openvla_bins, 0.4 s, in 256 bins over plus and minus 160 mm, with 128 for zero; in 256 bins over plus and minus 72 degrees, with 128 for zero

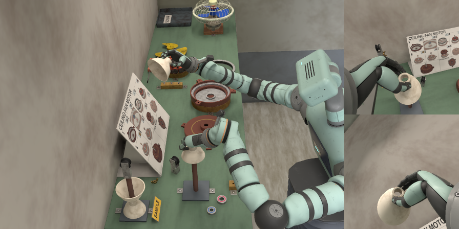R -12 -204 1657, -49 34 -80, -72 -68 15, 25, tips 13 21 104, 18 58 105, 4 58 105. L 71 106 1508, 1 30 95, 99 -13 3, 25, tips 12 -21 104, 18 -58 105, 4 -59 105. Base. Camera 1224, -8 -80 -60

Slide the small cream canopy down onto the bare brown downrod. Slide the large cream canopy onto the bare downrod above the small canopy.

128 128 128 128 128 128 31 128 128 128 128 128 128 128 128 128 129 129 131 125 128 128 33 128 128 128 128 128 128 128 128 128 128 128 128
